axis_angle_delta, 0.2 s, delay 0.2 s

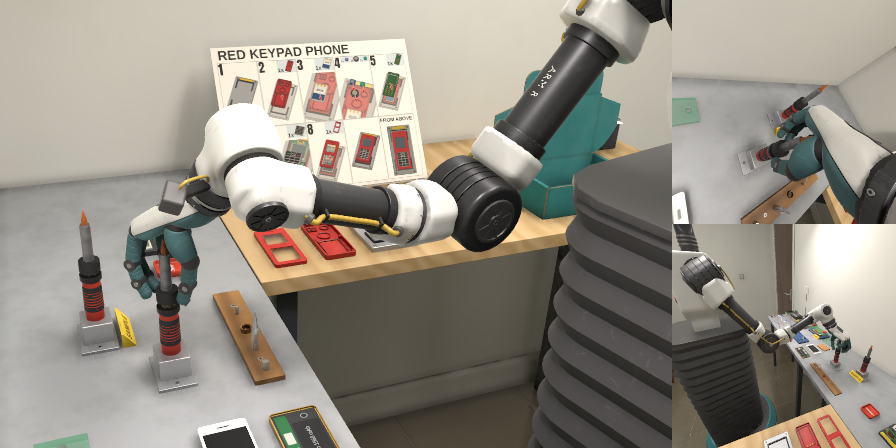R 540 -383 122, 0 1 -100, 50 -87 -1, 32, tips 14 23 125, 24 70 125, 6 70 125, -10 41 60, -22 40 55. Base. Camera 830 370 583, -53 -74 -42, -82 57 3

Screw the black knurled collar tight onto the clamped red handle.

position: 0.0 0.0 0.0; rotation: 0.00 0.00 1.00 52.9; gripper: 3.1; thumb: 0.0 0.0 0.0; index: 0.0 -0.1 0.0; middle: 0.1 -0.1 0.0; ring: 0.0 0.1 0.5; little: 0.1 -0.1 0.4
base: 0.0 0.0 0.0
